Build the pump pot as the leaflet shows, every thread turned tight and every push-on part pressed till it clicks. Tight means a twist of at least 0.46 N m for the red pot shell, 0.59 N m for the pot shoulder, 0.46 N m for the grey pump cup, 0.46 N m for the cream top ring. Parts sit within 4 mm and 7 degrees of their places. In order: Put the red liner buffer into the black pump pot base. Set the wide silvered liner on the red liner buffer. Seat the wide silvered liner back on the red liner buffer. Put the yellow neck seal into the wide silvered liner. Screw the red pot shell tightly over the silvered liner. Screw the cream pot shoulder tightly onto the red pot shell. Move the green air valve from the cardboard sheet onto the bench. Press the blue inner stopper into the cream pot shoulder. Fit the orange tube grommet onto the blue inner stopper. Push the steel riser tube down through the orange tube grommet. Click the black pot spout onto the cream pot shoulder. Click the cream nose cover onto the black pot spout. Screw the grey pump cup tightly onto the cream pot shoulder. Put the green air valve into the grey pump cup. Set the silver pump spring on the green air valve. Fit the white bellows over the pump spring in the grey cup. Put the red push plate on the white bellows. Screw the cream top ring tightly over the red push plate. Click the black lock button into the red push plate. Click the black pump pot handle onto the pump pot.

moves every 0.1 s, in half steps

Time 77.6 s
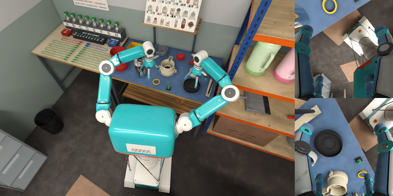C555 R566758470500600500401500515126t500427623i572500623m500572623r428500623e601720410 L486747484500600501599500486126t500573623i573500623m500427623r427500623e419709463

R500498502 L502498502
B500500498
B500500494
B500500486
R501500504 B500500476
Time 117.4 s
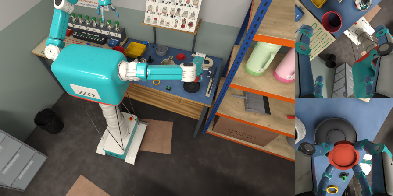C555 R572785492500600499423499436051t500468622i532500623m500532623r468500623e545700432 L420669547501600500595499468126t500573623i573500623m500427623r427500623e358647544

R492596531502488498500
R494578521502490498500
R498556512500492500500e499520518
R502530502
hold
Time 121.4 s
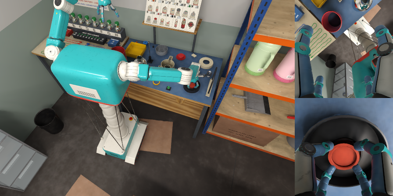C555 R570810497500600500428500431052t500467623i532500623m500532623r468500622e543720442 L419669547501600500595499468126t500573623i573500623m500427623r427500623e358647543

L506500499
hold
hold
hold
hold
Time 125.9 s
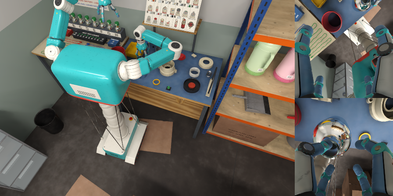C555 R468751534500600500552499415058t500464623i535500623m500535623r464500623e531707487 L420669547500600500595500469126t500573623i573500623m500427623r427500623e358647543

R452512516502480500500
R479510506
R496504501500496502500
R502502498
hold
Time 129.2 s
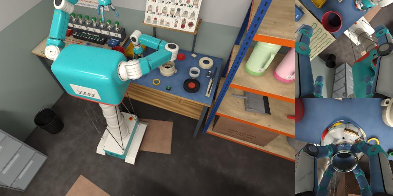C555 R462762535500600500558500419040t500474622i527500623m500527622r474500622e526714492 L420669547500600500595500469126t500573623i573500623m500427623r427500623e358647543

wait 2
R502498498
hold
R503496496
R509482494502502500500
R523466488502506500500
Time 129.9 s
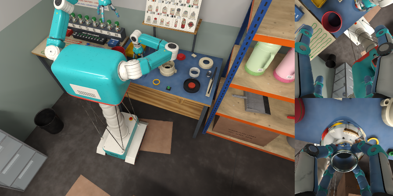C555 R463760535500600500558500418040t500474622i527500623m500527622r474500622e526713492 L420669547500600500595500469126t500573623i573500623m500427623r427500623e358647543

R554462473500512500500
R582464460500518500500
R603470450500522500500
R612472445500522500500
R616474442498524500500
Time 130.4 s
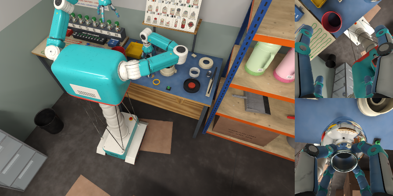C555 R485751525500600501544501410040t500474622i527500622m500527622r474500622e540704471 L420669547500600500595500469126t500573623i573500623m500427623r427500623e358647543

R616476442498530500500
R612480441500546502500
R612482443500562502500
R617490450500570500500
R620496457500572498500
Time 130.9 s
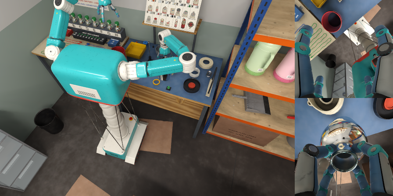C555 R516746510500600500497500400040t500474622i527500622m500527622r474500622e545690440 L420669547500600500595499469126t500573623i573500623m500427623r427500623e358647543

R623498463500564500500
R624498468500554500500
R626500468500548500500
R626502466500544500500
R620506469500544500500
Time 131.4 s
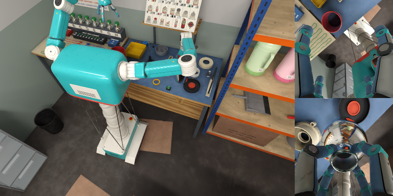C555 R550746502500600500448500415040t500474622i527500622m500527622r474500622e542683429 L420669547500600500595499469126t500573623i573500623m500427623r427500623e358647543

R611510471500544498500
R585516479500538498500
R555520486500532500500
R528514493500520500500
hold
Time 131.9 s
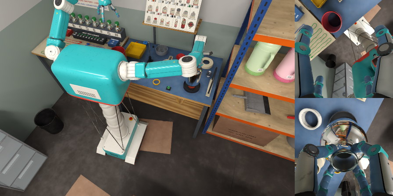C555 R569750497500600500423500436040t500474622i527500622m500527622r474500622e543686430 L420669547500600500595500469126t500573623i573500623m500427623r427500623e358647543

hold
hold
hold
hold
hold
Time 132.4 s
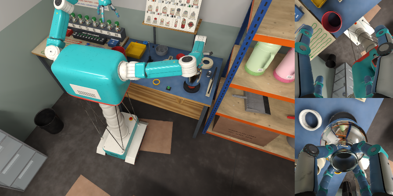C555 R569750497500600499423500436040t500474622i527500622m500527622r474500622e543686430 L420669547500600500595500469126t500573623i573500623m500427623r427500623e358647543

R502500500
hold
hold
hold
R502502498
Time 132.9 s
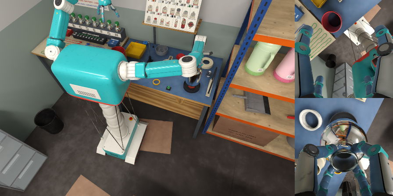C555 R569750497500600500423500436040t500474622i527500622m500527622r474500622e543686430 L420669547500600500595500469126t500573623i573500623m500427623r427500623e358647543

R504506499
R506510499
R506510501
R506510501
R506510499
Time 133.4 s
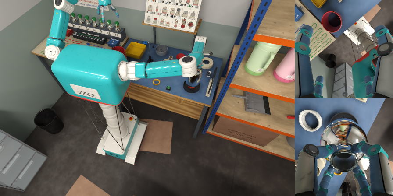C555 R570752497500600500423500436040t500474622i527500622m500527622r474500622e543688431 L420669547500600500595500469126t500573623i573500623m500427623r427500623e358647543

R504510499
R504510499
R504510499
R504510499
R502508498
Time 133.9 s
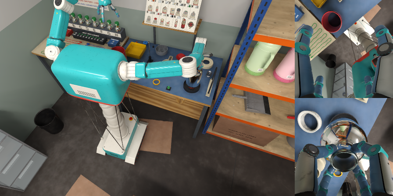C555 R571755498500600499423500436040t500474622i527500622m500527622r474500622e544689432 L420669547500600500595500469126t500573623i573500623m500427623r427500623e358647543

R502506498
R502506500
R502508500
R502508498
R502508498
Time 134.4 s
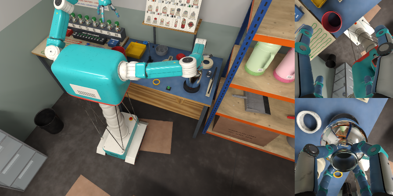C555 R571757498500600500423500436040t500474622i527500622m500527622r474500622e544690432 L420669547500600500595500469126t500573623i573500623m500427623r427500623e358647543

R502506498
R502506498
R502508498
R502510498
R502510498e498486500
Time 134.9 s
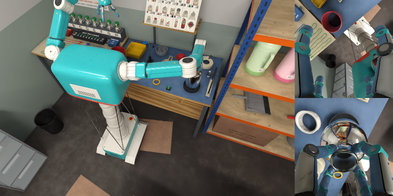C555 R571758498500600500423500436040t500474622i527500622m500527622r474500622e544690432 L420669547500600500595500469126t500573623i573500623m500427623r427500623e358647543

R502512498
hold
R504502499500500500500
L506500499
hold
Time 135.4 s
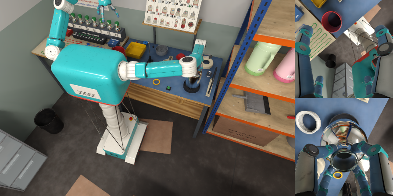C555 R571758498500600500423500436040t500474622i527500622m500527622r474500622e544689432 L420669547500600500595500469126t500573623i573500623m500427623r427500623e358647543

R502502498
hold
hold
Rt500525487i465500479m501465479r534500480
R502504498t500513495i481500493m500481493r518500493
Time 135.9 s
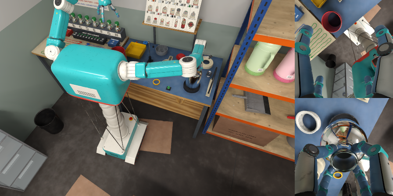C555 R571758498501600500423500436040t500474622i527500622m500527622r474500622e544689432 L420669547500600500595500469126t500573623i573500623m500427623r427500623e358647543

Rt500499500i500500501m500500501r500500501
Rt500498500i501500500m500501500r499500500
Rt500498500i502500500m500502500r498500500
Rt500497499i503500499m500503499r497500499 L504500499
Rt500496500i505500500m500505500r495500500
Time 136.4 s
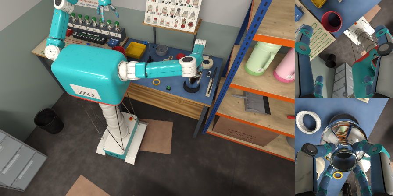C555 R571758497501600500423500436046t500470623i530500623m500530623r471500623e544689432 L420669547500600500595500469126t500573623i573500623m500427623r427500623e358647543

Rt500496500
hold
hold
hold
Ri499500500
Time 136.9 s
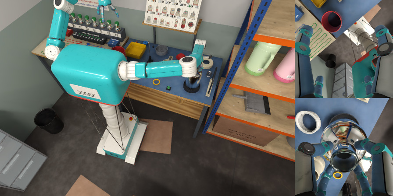C555 R571759497501600500423500436054t500467623i534500623m500534623r467500623e544689432 L420669547500600500595500469126t500573623i573500623m500427623r427500623e358647543

Rt500504500i495500500m500496500r504500500
hold
Rt500504500i495500500m500496500r504500500
Rt500504500i495500500m500496500r504500500
Rt500504500i495500500m500496500r504500500
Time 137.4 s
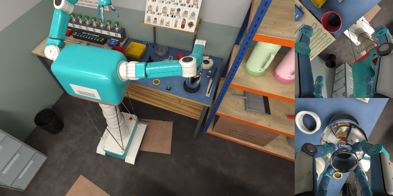C555 R571758497501600500423500436045t500471623i529500623m500530623r471500623e544689432 L420669547500600500595500469126t500573623i573500623m500427623r427500623e358647543

Rt500501500i500500499m500496500r504500500
Rt500505498i490500496m500491497r509500497
Rt500516493i474500488m500476489r524500489
Rt500526487i463500478m500465479r535500479
Rt500526486i462500477m500464478r536500478
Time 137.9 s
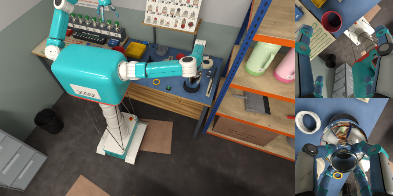C555 R571759497501600500423500436040t500474622i527500622m500527622r473500622e544689432 L420669547500600500595500469126t500573623i573500623m500427623r427500623e358647543

Ri463500477
hold
hold
R502492498
R502484498
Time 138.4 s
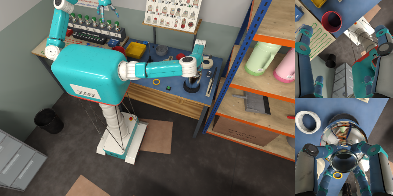C555 R571758497501600500423500436040t500474622i526500622m500527622r473500622e544689432 L420669547500600500595500469126t500573623i573500623m500427623r427500623e358647543

R502484498
hold
R502498498
hold
R504500501
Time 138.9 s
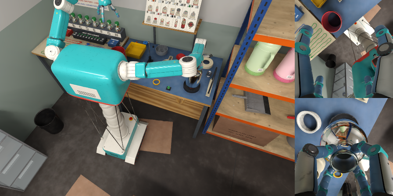C555 R571756497501600500423500436040t500474622i526500622m500527622r473500622e544688432 L420669547500600500595500469126t500573623i573500623m500427623r427500623e358647543

R508500499
R511500498
R511500498
R508500499
R506502499
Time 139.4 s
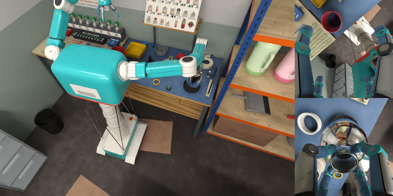C555 R572756497501600500423500436040t500474622i526500622m500527622r473500622e544689432 L420669547500600500595500469126t500573623i573500623m500427623r427500623e358647543

R504506499
R502508498
R502508498
R502508498
R502508498
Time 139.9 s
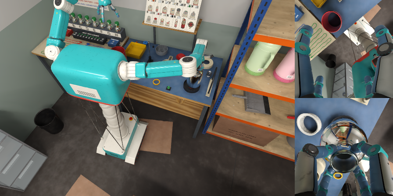C555 R573758497501600500423500436040t500474622i526500622m500527622r473500622e544690433 L420669547500600500595500469126t500573623i573500623m500427623r427500623e358647543

R502512498
R502514498
R502516498
R504500499
R504500499 L506500499
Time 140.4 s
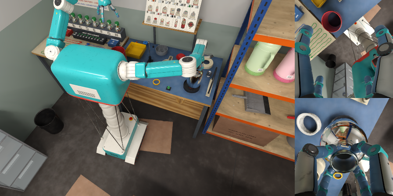C555 R573758497501600500423500436039t500474622i526500622m500527622r474500622e544690433 L420669547500600500595500469126t500573623i573500623m500427623r427500623e358647543

hold
hold
hold
hold
R502504500t500513495i480500492m500480492r520500492
Rt500499500i499500500m500499500r501500500
